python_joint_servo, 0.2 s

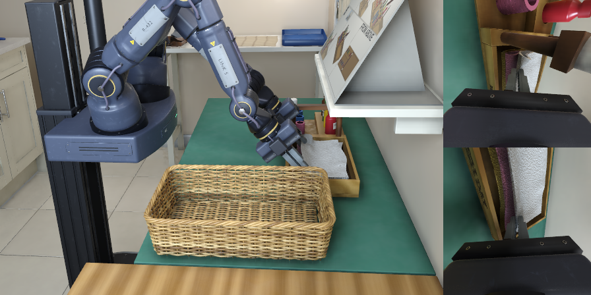R joints -5 47 -21 109 -8 -19 -93, 576 -255 61, 66 0 -75, 75 1 66, 4. L joints -64 81 -46 90 17 4 124, 575 -74 61, 66 0 -75, 75 0 66, 4. Torso joints 565. Base. Camera 536 -1430 611, -13 91 -39, 99 13 -4
right.servo_j([-0.091, 0.828, -0.366, 1.911, -0.132, -0.334, -1.623])
right.gripper.move(0.004)
left.servo_j([-1.117, 1.406, -0.809, 1.563, 0.293, 0.068, 2.172])
left.gripper.move(0.004)
torso.move(0.565)
base.move(0.000, 0.000, 0.000)

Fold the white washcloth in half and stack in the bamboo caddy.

right.servo_j([-0.086, 0.841, -0.364, 1.912, -0.133, -0.343, -1.621])
left.servo_j([-1.113, 1.414, -0.801, 1.562, 0.297, 0.064, 2.172])
left.gripper.move(0.000)
